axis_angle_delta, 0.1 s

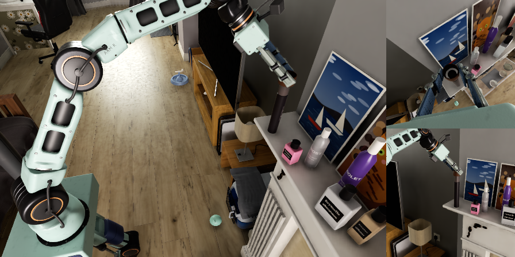R 723 109 217, 65 -28 -71, -40 -92 -1, 44. Camera 370 -394 555, 13 71 -69, 98 -20 -3

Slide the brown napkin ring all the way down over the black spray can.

position: 0.0 0.0 -3.0; gripper: 3.6
